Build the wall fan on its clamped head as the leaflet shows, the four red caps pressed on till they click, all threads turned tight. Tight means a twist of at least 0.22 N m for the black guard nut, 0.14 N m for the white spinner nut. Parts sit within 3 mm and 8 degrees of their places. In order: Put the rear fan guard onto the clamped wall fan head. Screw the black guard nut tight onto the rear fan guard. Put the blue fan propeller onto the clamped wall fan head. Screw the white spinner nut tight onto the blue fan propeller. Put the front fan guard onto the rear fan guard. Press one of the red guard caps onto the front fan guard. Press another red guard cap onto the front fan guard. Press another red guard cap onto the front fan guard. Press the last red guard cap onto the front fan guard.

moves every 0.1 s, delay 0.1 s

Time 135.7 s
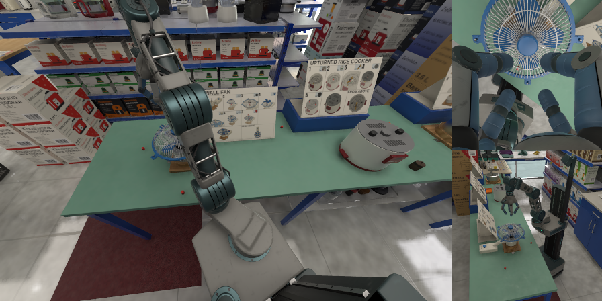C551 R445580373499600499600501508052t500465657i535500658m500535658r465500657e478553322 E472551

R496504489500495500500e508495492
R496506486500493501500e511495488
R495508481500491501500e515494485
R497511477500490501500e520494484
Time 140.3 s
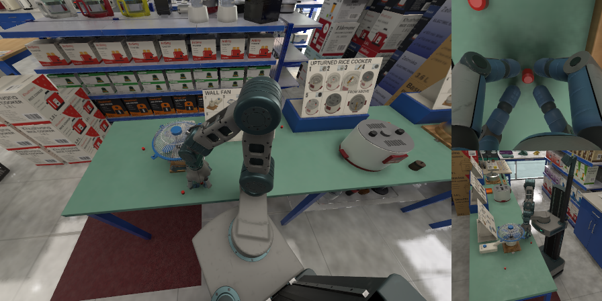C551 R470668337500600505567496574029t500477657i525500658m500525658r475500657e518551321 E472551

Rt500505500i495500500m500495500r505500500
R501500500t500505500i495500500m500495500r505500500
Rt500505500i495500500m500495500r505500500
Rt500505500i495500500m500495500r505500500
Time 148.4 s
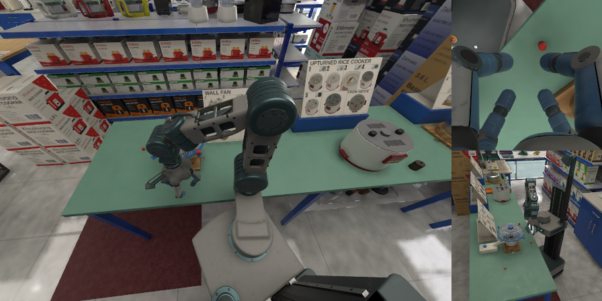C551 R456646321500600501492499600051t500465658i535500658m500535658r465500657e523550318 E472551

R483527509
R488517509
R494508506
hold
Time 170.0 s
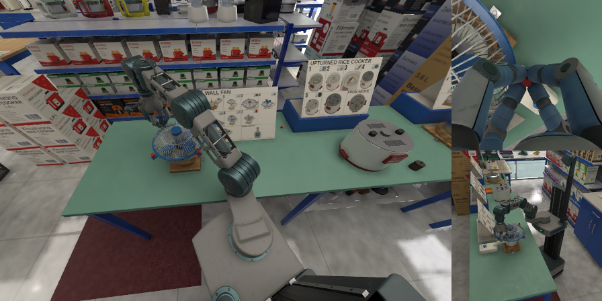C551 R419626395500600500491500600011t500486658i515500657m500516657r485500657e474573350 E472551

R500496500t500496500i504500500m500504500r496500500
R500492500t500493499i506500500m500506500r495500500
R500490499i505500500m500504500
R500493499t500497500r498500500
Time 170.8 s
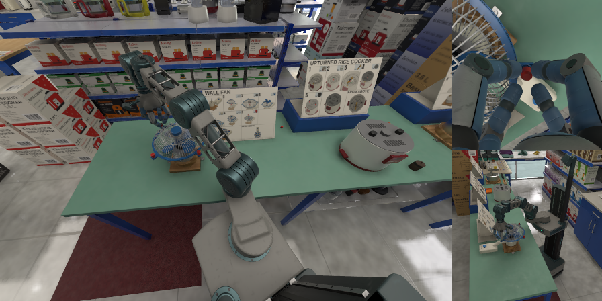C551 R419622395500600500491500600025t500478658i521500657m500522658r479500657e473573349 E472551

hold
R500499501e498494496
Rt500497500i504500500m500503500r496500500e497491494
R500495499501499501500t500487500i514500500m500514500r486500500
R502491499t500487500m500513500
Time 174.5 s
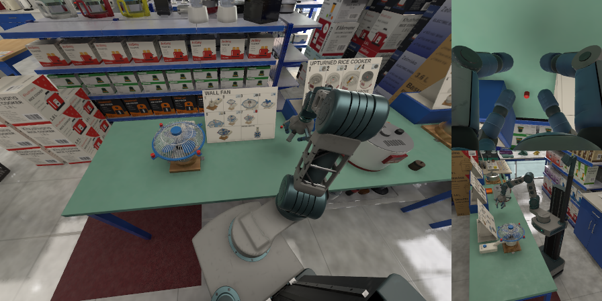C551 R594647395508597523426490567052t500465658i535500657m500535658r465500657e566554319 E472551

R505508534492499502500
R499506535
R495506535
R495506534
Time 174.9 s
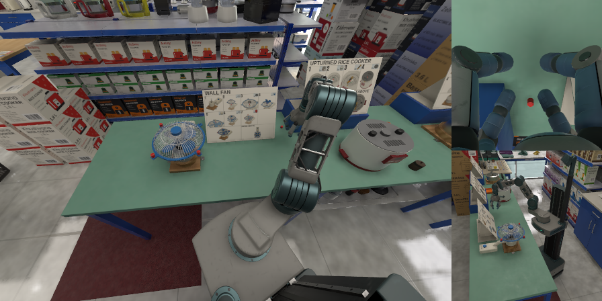C551 R597651411503600508425497566052t500465658i535500657m500535658r465500657e570565343 E472551

R496506534
R495506534
R495506534
R495506534
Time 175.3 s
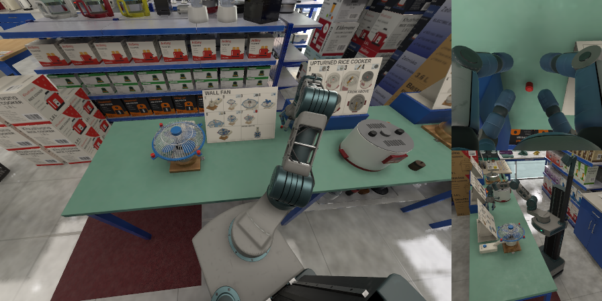C551 R595654423504600509425497566052t500465658i535500657m500535658r465500657e569571352 E472551

R496505531
R496504526
R498503519
R499503513
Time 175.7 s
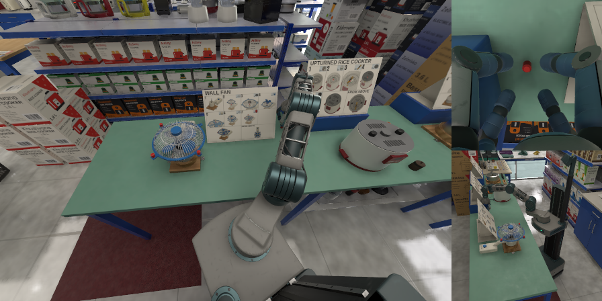C551 R593656437504600509425497566052t500465658i535500657m500535658r465500657e566584365 E472551

R499501507
hold
hold
R500500500
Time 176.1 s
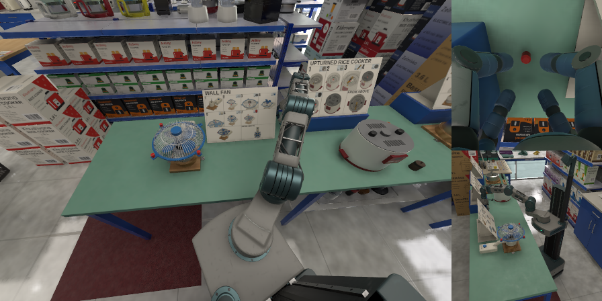C551 R593656440504599509425497566052t500465658i535500657m500535658r465500657e566586366 E472551

Rt500504500i497500500m500496500r503500500
R500504499t500506500i496500500m500495500r505500500
R501508498i496500500m500495500r505500500
R501514497t500506500i496500500m500495500r505500500
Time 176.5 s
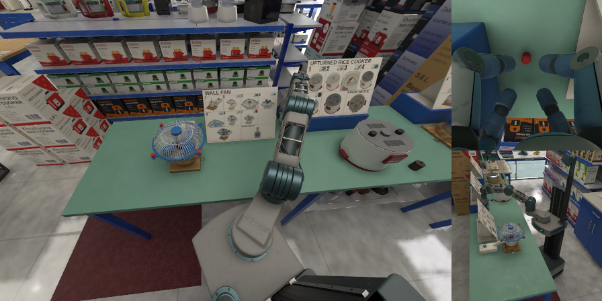C551 R593658440504599509425497566044t500469658i532500657m500532658r468500657e566586366 E472551

R501519497t500506500i496500500m500495500r505500500
R501521498t500506500i496500500m500495500r505500500
R502519500t500506500i496500500m500495500r505500500
R501514501t500506500i496500500m500495500r505500500e504509501
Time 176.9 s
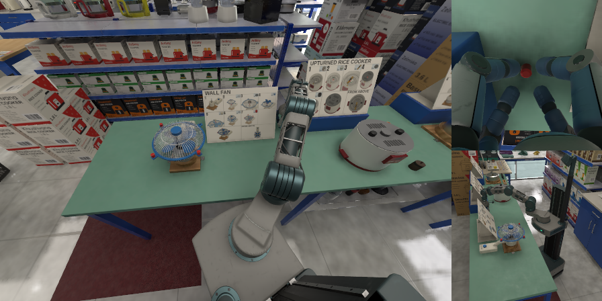C551 R594665439504599509425497566031t500476658i528500657m500526658r474500657e567586366 E472551

R500509501t500506500i496500500m500495500r505500500
R500504501t500506500i496500500m500495500r505500500
Rt500506500i496500500m500495500r505500500
Rt500506500i496500500m500495500r505500500
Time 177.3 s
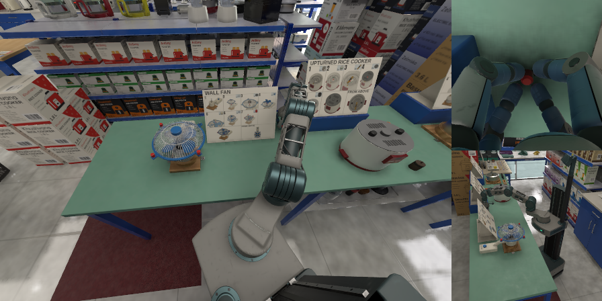C551 R594669439504599509425497566015t500485658i522500657m500519658r480500657e568589367 E472551

Rt500506500i496500501m500495500r505500500
Rt500501499i496500500m500499499r505500500
Ri495500500r505500500
Ri495500500m500499499r501500500
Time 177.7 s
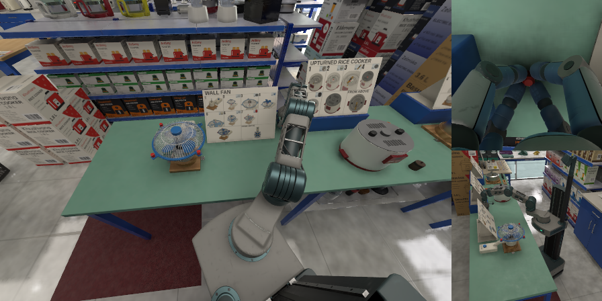C551 R594669439504599509425497566013t500487658i518500658m500519658r485500658e568589367 E472551

Ri495500500
Rt500504498i495500497m500493497r507500496
Rt500508496i490500494m500487494r514500493
Rt500509496i488500493m500486493r515500492
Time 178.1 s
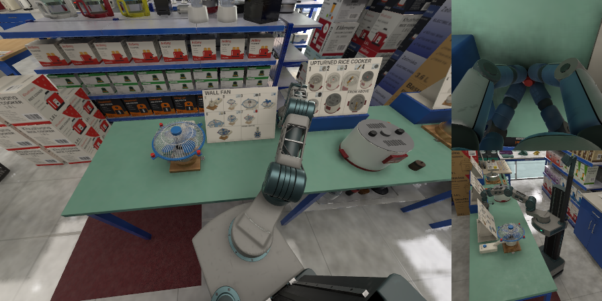C551 R594669439504599509425497566011t500488657i516500657m500518658r486500657e568589367 E472551

R500497499r514500493
R500494499
R500488499
R499483498
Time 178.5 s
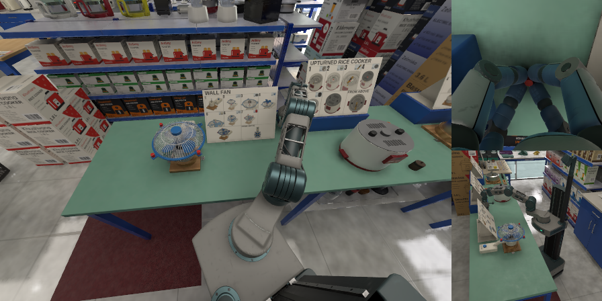C551 R594667439504599509425497566011t500488657i515500657m500518658r486500657e568588366 E472551

R499480494
R500480488
R502482482
R503486475t500508496i488500493m499485493r514500493
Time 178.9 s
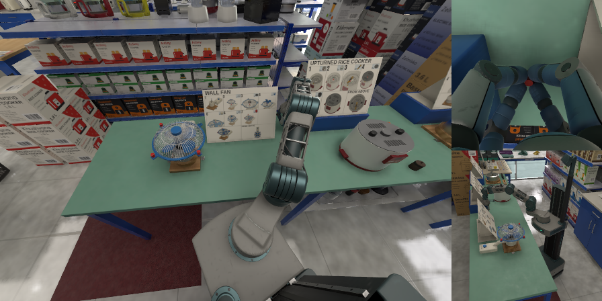C551 R594659436504599510425497566011t500488657i515500657m500518658r486500657e567583363 E472551

R504489468t500507496i489500494m499486493
R505491464t500508496i488500494
R505493462t500509495i486500492m499484491r516500491
R504493462t500510494i484500491m499482490r518500490
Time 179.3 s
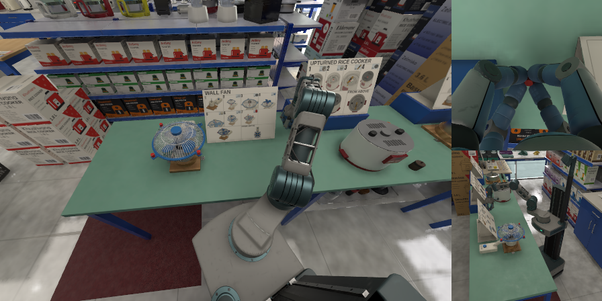C551 R596655422505599510425497566010t500488657i515500657m500518658r486500657e569571352 E472551

R501492462m499481490
R496490462499499501500m499481490
R484487465499496501500t500510495m499481490r518500490
R472484471499494500500
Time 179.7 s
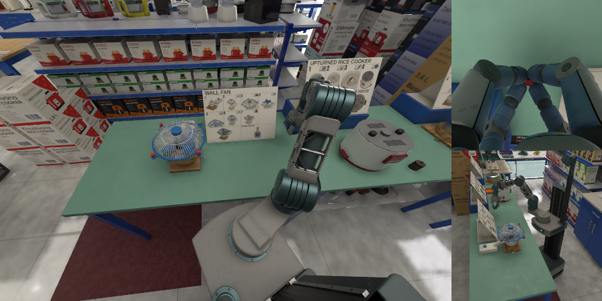C551 R593650404504599510424496565010t500489656i515500657m500517657r487500657e568559334 E472551

R458482478499492500500e484484472
R448480485498491501500
R443479492498490501500
R439479498499489500500
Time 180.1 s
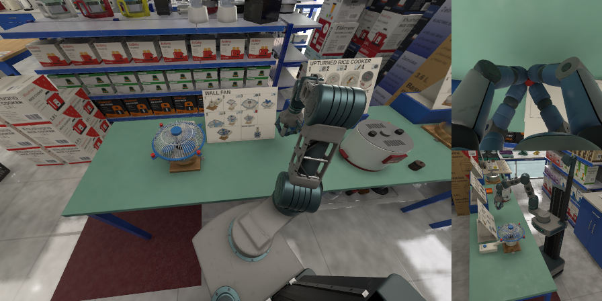C551 R577643397503599510417497556010t500489657i515500657m500517657r487500657e562555325 E472551

R438479500499489500500
R439479501499489501500
R439479502499489501500
R439479503500489501500
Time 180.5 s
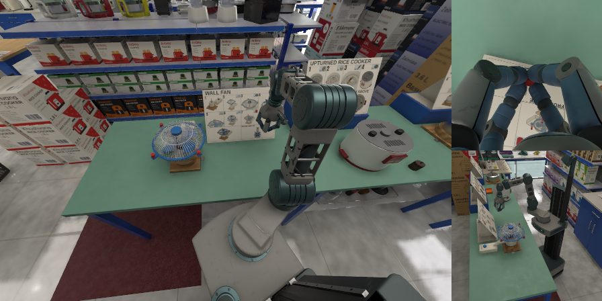C551 R551634397501600510409497542010t500489657i515500657m500517657r487500657e553552321 E472551

R439480503500488500500
R440480502500488500500
R439481502499489501500t500507497i488501494m499486493r514501493
R439481502499489501500i489501494m499486493r513501493
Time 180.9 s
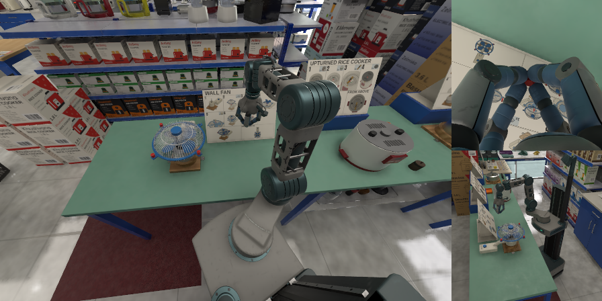C551 R521625398499600510403497524010t500488657i515500657m500517657r487500657e542551323 E472551

R439481503500489500500t500508496i487501493m499485492r515501492
R439482502500489500500i488501494m499486493
R438485502500489500500m499486493r514501492e473505517
R439487502501489501500i486501493m499484492r516501491
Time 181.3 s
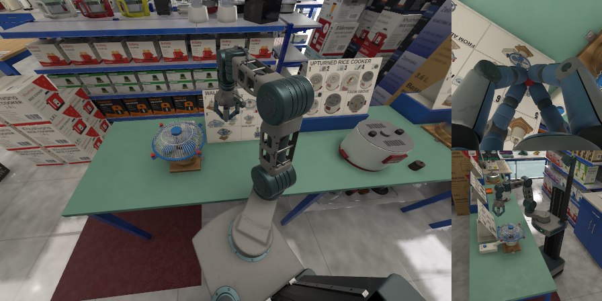C551 R495617399498600509400497508010t500488657i515500657m500517657r487500657e531552330 E472551

R442494502501490501500t500510495i485501492m499482491r518501490
R446501502500491500500t500509495i485501492m498483491r517501491
R457509502500492500500t500508496i487501493m498485492r515501492
R469514502501494500500t500507496i488501493m498485492r514501492
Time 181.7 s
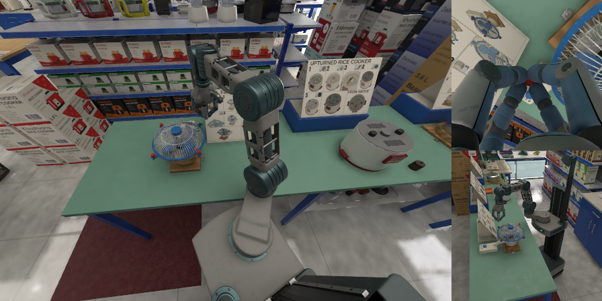C551 R473617399497600509400497494010t500489657i515500657m500517657r487500657e518554336 E472551

R483514500501497501500t500508495i486501492m498483491r516501491
R493511500t500508496i487501493m498484492r515501492
R499506500i486501493m498483491r516501491
Rt500506497i489501495m498486493r513501493
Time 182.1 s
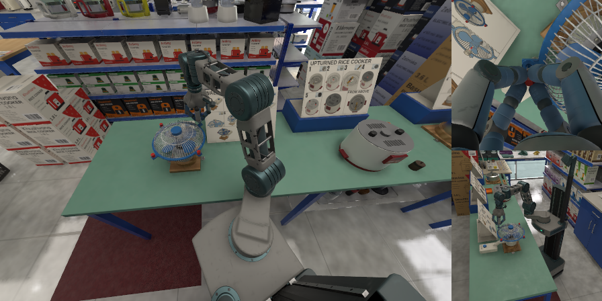C551 R468621400496599509400497491010t500488657i515500656m500517657r487500657e515555337 E472551

R500500500i489501495m498486493r513501493
Rm498486493r513501493
Ri489501494m498486493r513501493
R500501500i489501494m498486493r513501493
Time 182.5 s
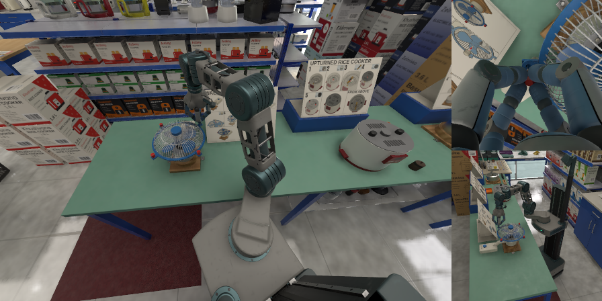C551 R468622400496599510400496492010t500488657i515500657m500517657r487500657e516555337 E472551

R500502500i489501494m498486493r513501493
R500503500m498486493r513501493
R500504500i489501495m498486493r514501493
R500505500i489501495m498486493r514501493
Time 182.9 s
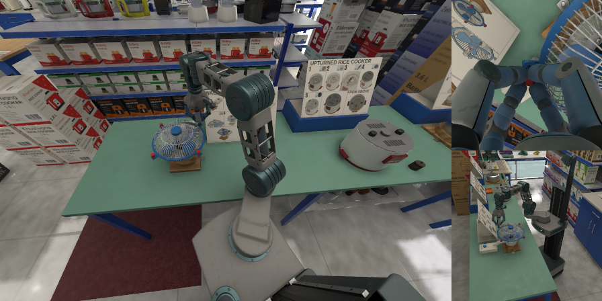C551 R468623400496599510400496492010t500488657i515500657m500517657r487500657e516555337 E472551

R500506500i489501495m498486493r514501493
R500506500m498486493r514501493
R500505500i489501494m498486493r514501493
R500503500i489501494m498486493r514501492
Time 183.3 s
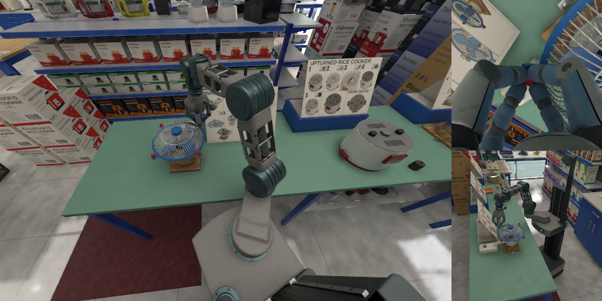C551 R468625400496599510400496492010t500488657i515500657m500517657r487500658e516555338 E472551

Ri489501494m498486493r514501492
Ri489501495m498486493
Ri489501495m498486493r514501493
Ri489501495m498486493r514501493
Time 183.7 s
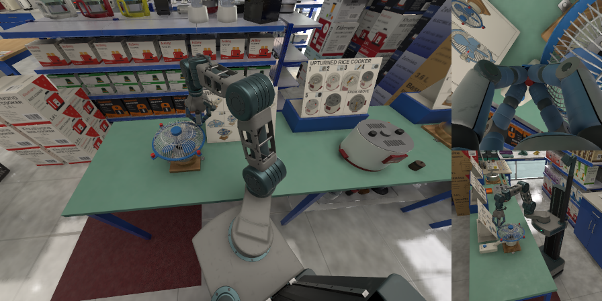C551 R468625400496599510400496492010t500488657i516500657m500517657r487500657e516555338 E472551

R500503500i489501494m498486492r514501492
R500505500i489501494m498486492r514501492
R500506500t499507497i488501494m498485492r515501492
R499507500t499508496i486501493m498483491r516501491
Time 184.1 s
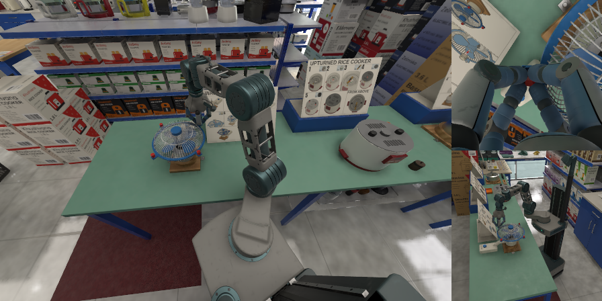C551 R468626400495599510400496492010t500488657i515500657m500517657r487500657e516555338 E472551

Rt499509496i485501492m498482491r518501490
Rt499510495i484501491m498481490r519501489
R499503500t499510495i484501491m498481490r519501489
R499500500t499510495i484501491m498481490r519501489
R499498500t499510495i484501491m498481490r519501489
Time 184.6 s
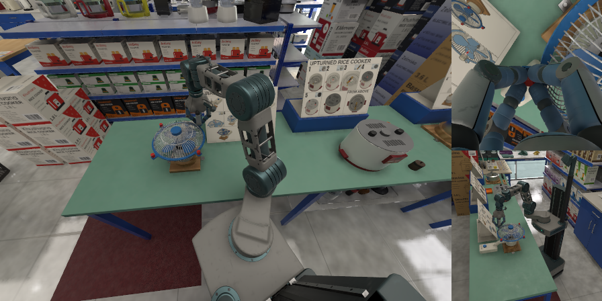C551 R468626400496599510400496492010t500488657i515500657m500517657r487500657e516555338 E472551

R500496500t499510495i484501491m498481490r519501489
R500496500t499510495i484501491m498481490r519501489
Rt499510495i484501491m498481490r519501489
Rt499510495i483501491m498481490r518501489
Rt499510495i483501491m498481490r518501489
Rt499508495i486501492m498484491r516501491
R500498500t500504498i494500497m499493497r507500497
R500500500t500499500i501500500m500501500r499500500
R500499499t500497500i503500500m500503500r497500500
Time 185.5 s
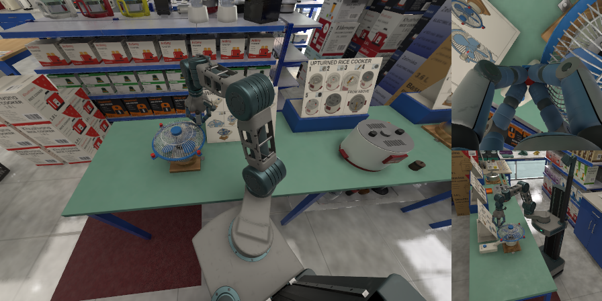C551 R468626400496599510400497491011t500488657i516500657m500518658r487500658e516555338 E472551

R499497499t500496500i504500500m500504500r495500500
R500493500t500492500i506500500m500506500r493500500
R500490500i503500500m500502500
R500492500i501500500
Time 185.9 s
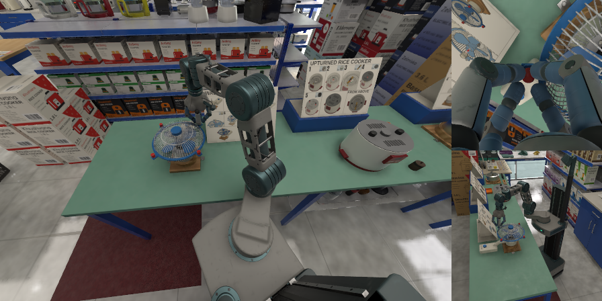C551 R468624400496599510400496492020t500483657i521500657m500522658r482500658e516555337 E472551

R500496500m500498500
Rm500499500
hold
Rt500496500i503500500m500503500r496500500
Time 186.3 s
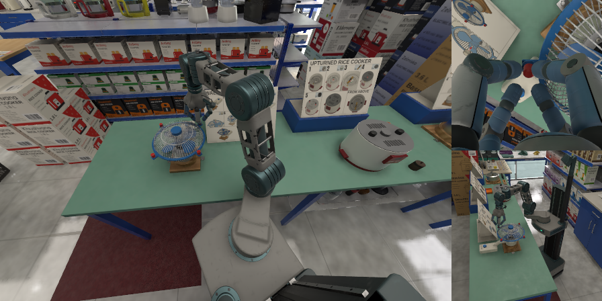C551 R468622400496599510400496492024t500479657i522500657m500522658r478500658e515555337 E472551

R502496500t500484500i515500500m500515500r485500500
R503491500501500500500t500476500i527500500m500527500r473500500
R508482500504501500500t500477500i526500500m500526500r475500500
R514473499507503501500t500485500
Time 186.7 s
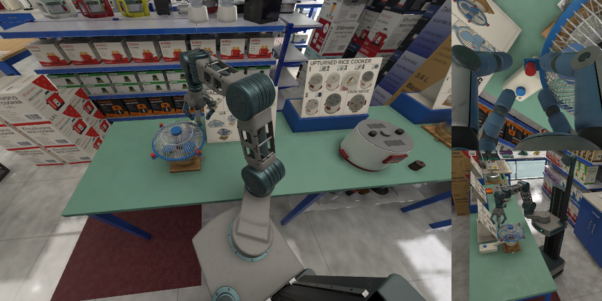C551 R469619400496599511400496492063t500459658i540500658m500540658r460500658e516555337 E472551

R522465499511504502500
R529460499515505503500t500497500
R534458499517507503500
R537459499519508503500
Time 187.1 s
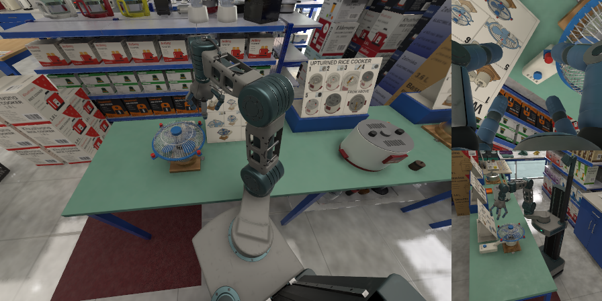C551 R479604400492595529400493497085t500448658i552500657m500552658r449500658e523551327 E472551

R538460500519507504500
R538461500518506504500e533501473
R535464500515506504500
R531470500512505503500
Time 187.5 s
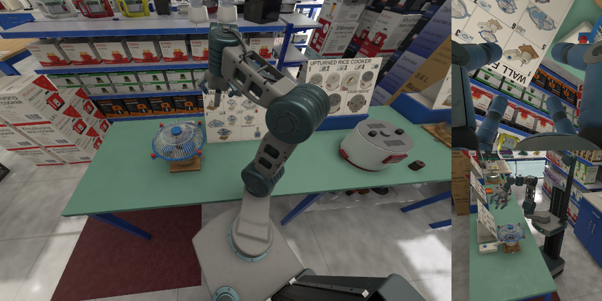C551 R496584401490582556401485505085t500448658i552500657m500552658r449500658e539550311 E472551

R522478501509503502500
R515485501506502501500
R508492500
hold
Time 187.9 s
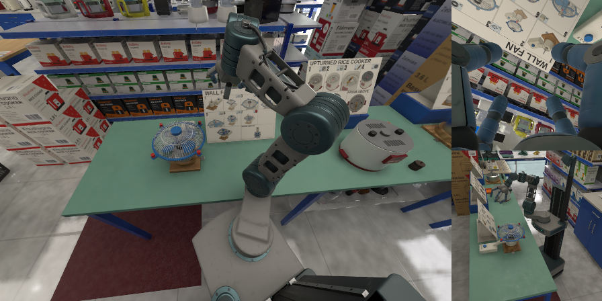C551 R504577401490576564402482506085t500448658i552500657m500552658r449500658e544551307 E472551

hold
hold
hold
hold
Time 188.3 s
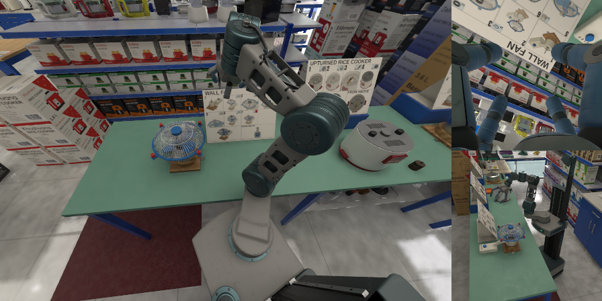C551 R504577401490577564402482506085t500448658i552500657m500552658r449500658e544551307 E472551

hold
hold
hold
hold
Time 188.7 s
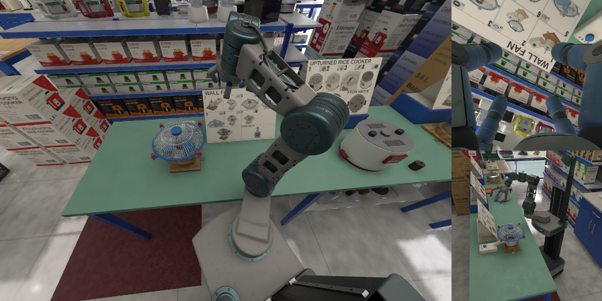C551 R504577401490577564402482506085t500448658i552500657m500552658r449500658e543551307 E472551

hold
hold
hold
hold
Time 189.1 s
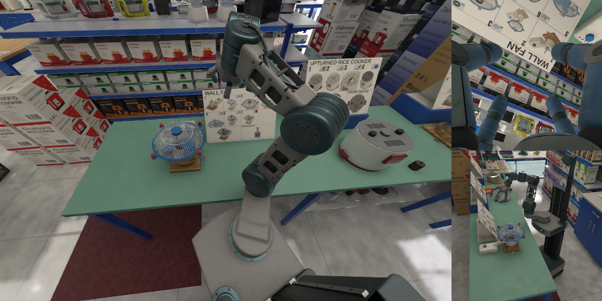C551 R504577401490577564402482506085t500448658i552500657m500552658r449500658e543551307 E472551

done
